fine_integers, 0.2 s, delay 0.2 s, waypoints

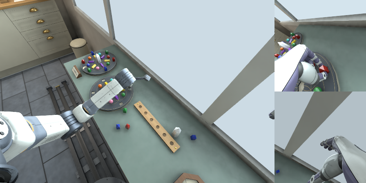R 641 -63 395, 0 0 -100, 100 0 0, 96, tips 15 -12 123, 21 106 124, 4 106 125, -13 107 122, -28 104 102. L 522 437 44, 1 4 -100, -51 -86 -4, 6, tips 16 -30 125, 16 -58 126, 7 -44 66, -10 -42 59, -21 -41 54. Camera 276 11 632, 35 49 -79, 81 -59 -1
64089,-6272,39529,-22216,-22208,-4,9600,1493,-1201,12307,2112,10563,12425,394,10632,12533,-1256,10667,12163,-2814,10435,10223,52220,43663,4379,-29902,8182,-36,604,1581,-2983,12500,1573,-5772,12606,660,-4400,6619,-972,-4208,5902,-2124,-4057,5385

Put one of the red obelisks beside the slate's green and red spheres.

64102,-6279,39508,-22216,-22208,-3,9600,1492,-1200,12307,2112,10562,12425,393,10631,12533,-1256,10666,12164,-2814,10434,10224,52212,43696,3949,-29901,8175,-54,0,1677,-3788,12326,1678,-4992,12372,650,-4383,6672,-992,-4146,5958,-2090,-4056,5385
